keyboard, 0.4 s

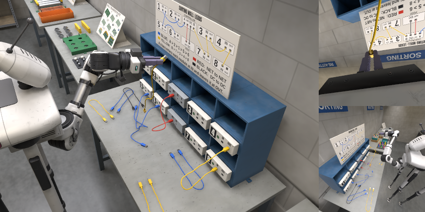R -1 510 923, 93 17 34, -34 1 94, 11. Base. Camera 1173, 0 62 78, 100 0 0

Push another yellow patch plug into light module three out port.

> d3 r2 s10 x11
